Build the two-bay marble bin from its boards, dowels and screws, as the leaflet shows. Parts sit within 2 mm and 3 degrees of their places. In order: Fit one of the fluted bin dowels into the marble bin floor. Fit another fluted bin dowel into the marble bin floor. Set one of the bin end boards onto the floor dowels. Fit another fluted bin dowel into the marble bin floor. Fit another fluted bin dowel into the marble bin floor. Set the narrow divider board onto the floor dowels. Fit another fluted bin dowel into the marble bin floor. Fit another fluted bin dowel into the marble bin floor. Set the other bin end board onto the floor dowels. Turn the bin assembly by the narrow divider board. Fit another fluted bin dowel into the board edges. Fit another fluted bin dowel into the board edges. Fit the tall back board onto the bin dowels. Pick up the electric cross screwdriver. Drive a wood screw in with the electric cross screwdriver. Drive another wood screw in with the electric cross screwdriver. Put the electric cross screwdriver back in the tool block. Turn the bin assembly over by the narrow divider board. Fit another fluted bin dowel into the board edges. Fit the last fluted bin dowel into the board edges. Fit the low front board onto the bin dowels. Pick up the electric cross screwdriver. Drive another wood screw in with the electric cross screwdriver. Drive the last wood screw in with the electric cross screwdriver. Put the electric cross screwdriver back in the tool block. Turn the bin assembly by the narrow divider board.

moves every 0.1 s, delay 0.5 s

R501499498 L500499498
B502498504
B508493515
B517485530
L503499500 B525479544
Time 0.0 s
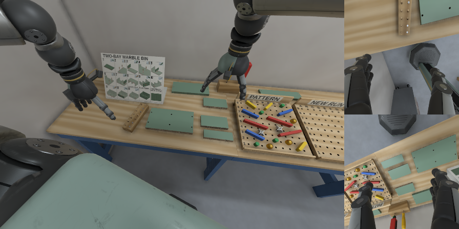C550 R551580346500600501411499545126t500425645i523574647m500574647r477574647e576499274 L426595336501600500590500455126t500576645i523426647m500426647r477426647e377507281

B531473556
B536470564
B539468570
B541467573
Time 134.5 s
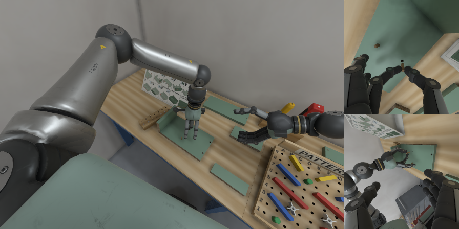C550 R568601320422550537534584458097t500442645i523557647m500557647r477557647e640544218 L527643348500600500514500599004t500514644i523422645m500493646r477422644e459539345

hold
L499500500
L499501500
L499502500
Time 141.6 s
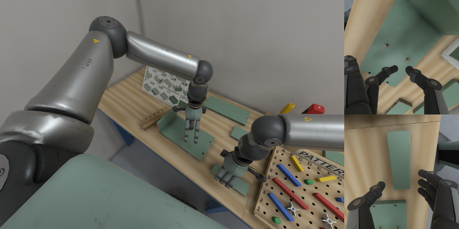C550 R558644289500600499438500422074t500454645i523545647m500545647r477545647e617536266 L526636344500600500513500599016t500518645i523401632m500484647r477398629e458533344

hold
R499499500
Li500496496
hold
R499500499
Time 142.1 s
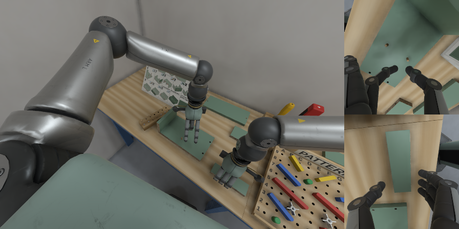C550 R558645289500600500438500422074t500454645i523545647m500545647r477545647e617537266 L526636344500600500513500599016t500518645i523402633m500484647r477398629e458533344

hold
Li500496496
R500503499
R500509498
R500513497501501500500 Li500494494
R500515497
R500514498
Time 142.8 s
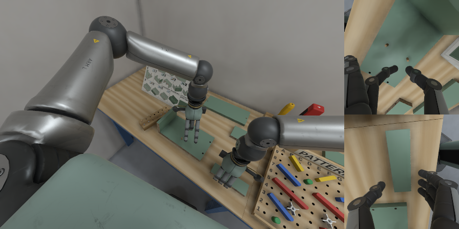C550 R558645289500600500438500422074t500454645i523545647m500545647r477545647e616537266 L526636344500600500513500599016t500518645i523402633m500484647r477398629e458533344

R500513498 Li500496496
R500510499
R499506499
R499502500500500501500
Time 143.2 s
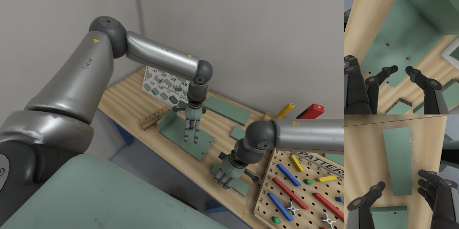C550 R558650289500600500437501422074t500454645i523545647m500545647r477545647e616541267 L526636344500600500513500599016t500518645i523401633m500484647r477398629e458533344

hold
R500501499 Li500496496
hold
hold
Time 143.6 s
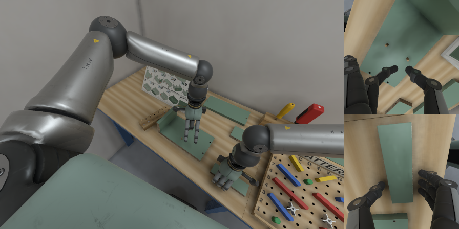C550 R558655288500600500437500422074t500454645i523545647m500545646r477545646e616544268 L526636344500600500513500599016t500518645i523401633m500484647r477398629e458533344

Lt500503501i500497498m500497501r500501501
Lt500517505i500504503m500483504r500508506
Lt500535505i500511508m500467504r500518512
Lt500550501i500520512m500451501r500525515
Rr500501500 Lt500546496i500521511m500460497r500521512
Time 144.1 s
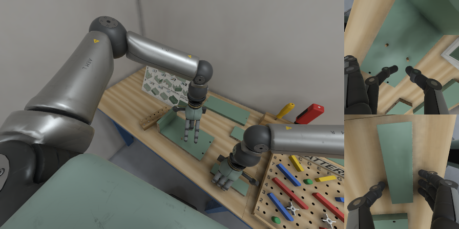C550 R559655288499600500437499422074t500454645i523545646m500545646r477545646e617544267 L526636344500600500513500599016t500518645i523402633m500484647r477398629e458533345

Rt500499500i500501500 Lm500470495
hold
Lr500503501
hold
